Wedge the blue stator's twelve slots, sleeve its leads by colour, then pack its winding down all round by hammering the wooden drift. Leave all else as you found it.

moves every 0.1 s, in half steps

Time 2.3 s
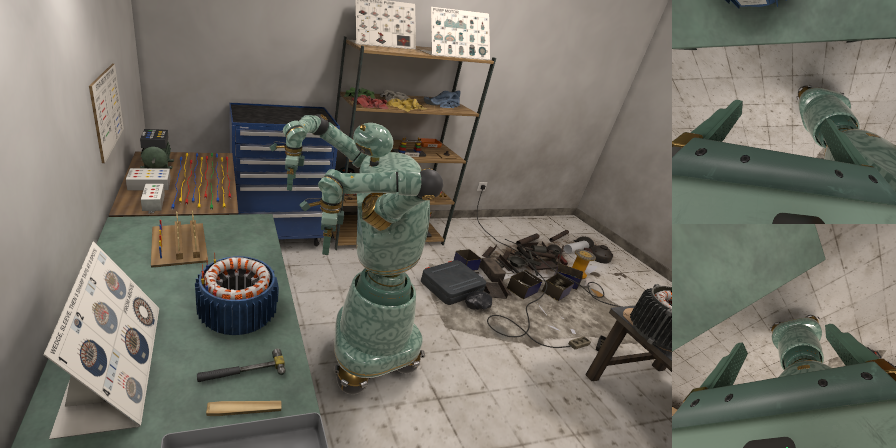C530 R472687654500600500501500600110e493642723 L511690551500600499503501600110e583626548

hold
Le500506492
hold
Re500496500 Le499498490
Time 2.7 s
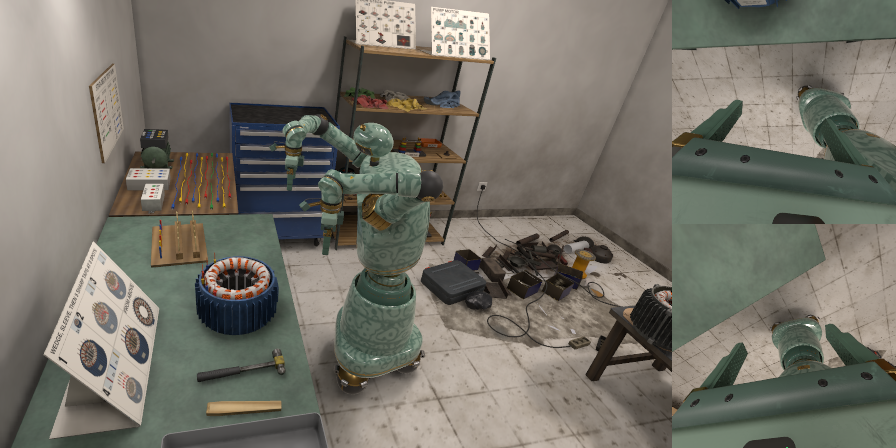C530 R472687653500600500501500600110e493642723 L511690551500600499503500600110e583627547

R501500501e501494501 L501500501e499490490
Re501492501 Le496486487
R501502501e501492501 Le494484486
R500502500e503488500 Le494482483
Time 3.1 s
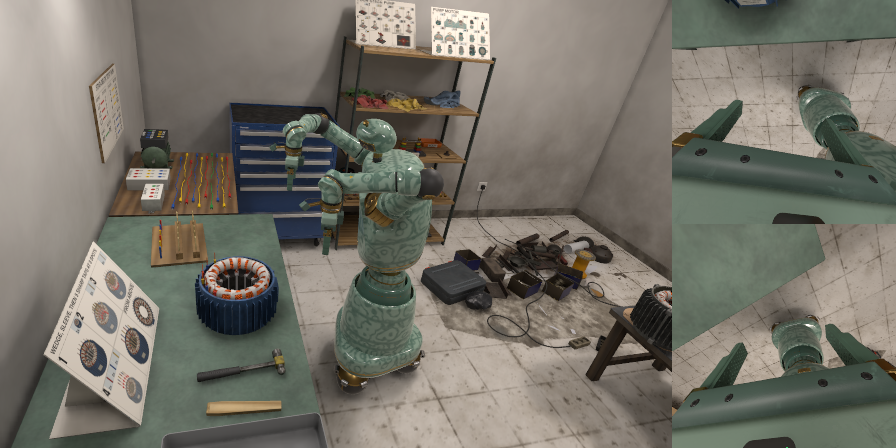C530 R472687654500600500501500600110e493640723 L511690551500600499503501600110e582624545

Re503486500 Le494482483
Re503486500 L503502500e493480482
Re504486499 Le493478479
Re506482500 Le490476476
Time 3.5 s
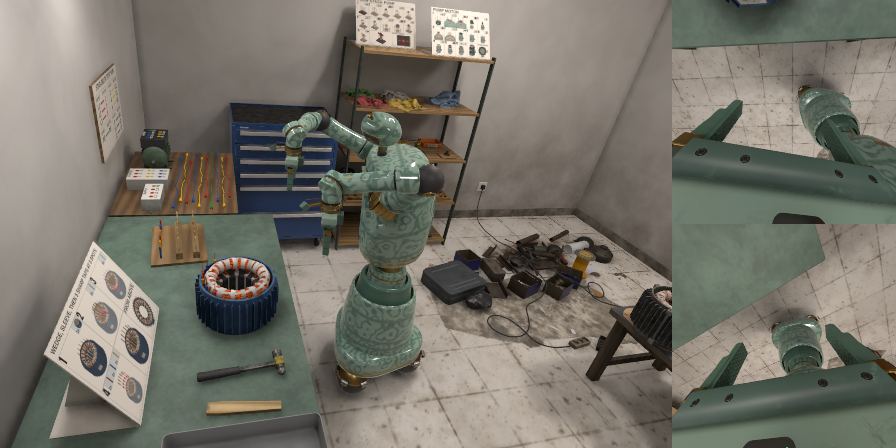C530 R472687654500600500501500600110e494637723 L511690551500600500503500600110e581620541

Re506482500 Le489476477
Re506482500 Le489476477
Re507482499 Le489476477
Re507480499 L501500501e487476479
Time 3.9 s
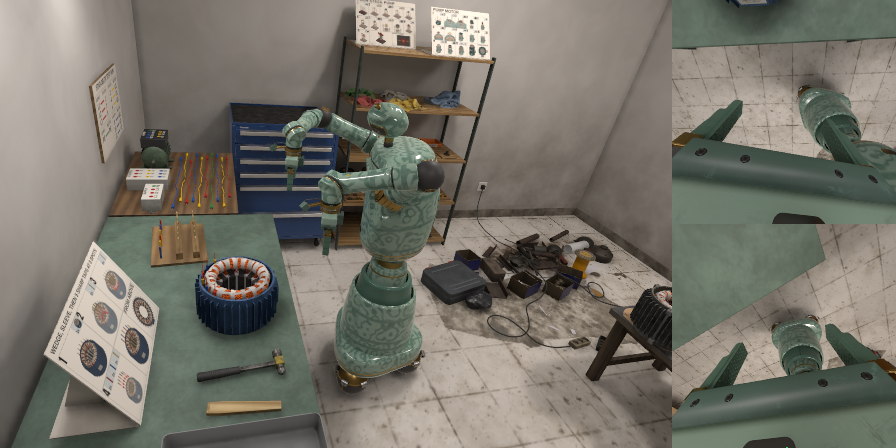C530 R472687653500600500501500600110e496633723 L511690551500600500503500600110e578614536

Re507482499 Le487478479
Re506480497 Le487480479
Re507480496 Le487482479
R501500501e507480496 Le487482482
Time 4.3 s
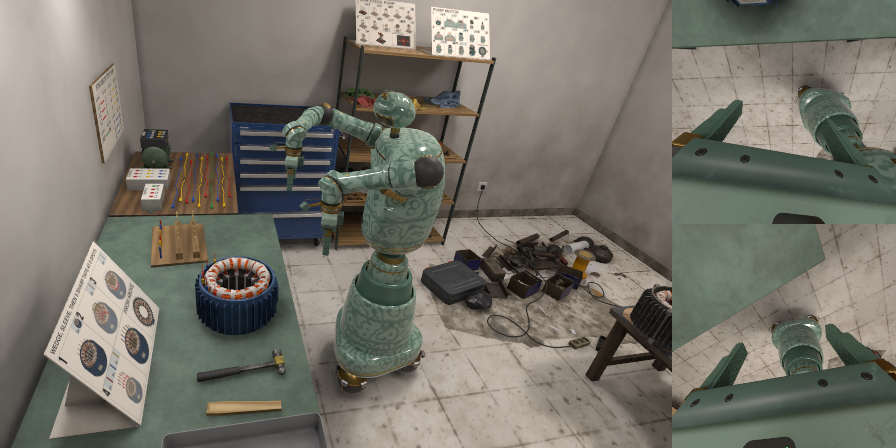C530 R472687653500600500501500600110e497629722 L511690551500600500503500600110e576610531

Re506482497 L501498501e489484483
Re506482497 Le489486483
Re507482496 Le489488483
Re507484496 Le490490484
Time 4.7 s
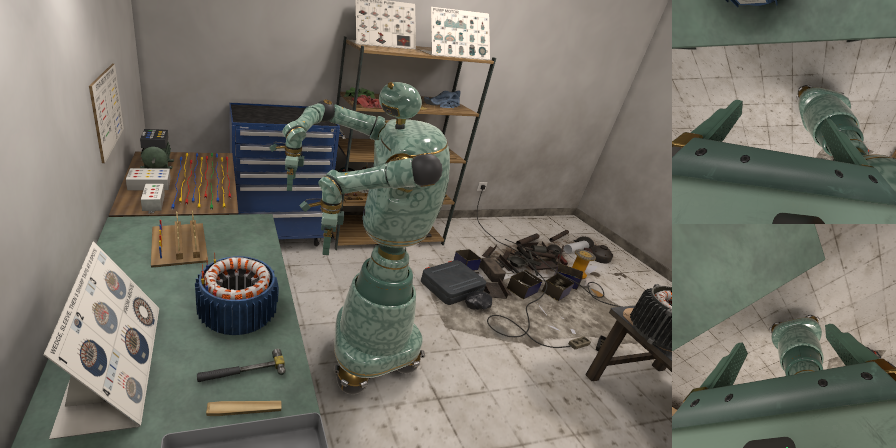C530 R472687654500600500501500600110e499625721 L511690551500600500503500600110e573607527

Re506486497 L503498500e491492489
R501498501e504488496 Le494494492
Re504488496 Le494496492
R500496500
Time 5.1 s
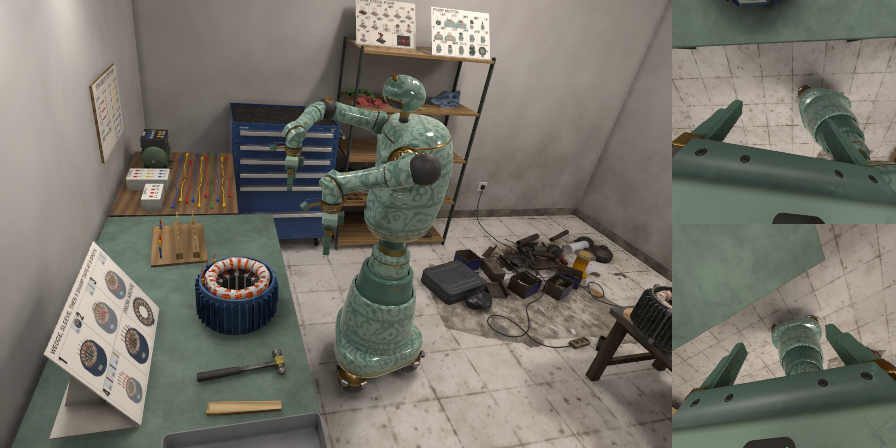C530 R472687654500600500501500600110e500622721 L511690551500600500503500600110e572605525

Re503490497 Le496496496
Re503492497 Le496498496
hold
hold
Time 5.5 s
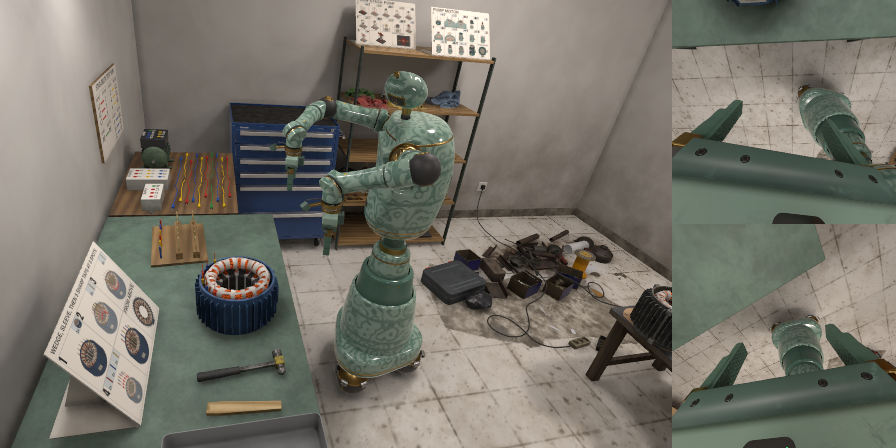C530 R472687653500600500501500600110e500620720 L511690551500600500502500600110e571605524

hold
hold
hold
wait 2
R504500499496504496500
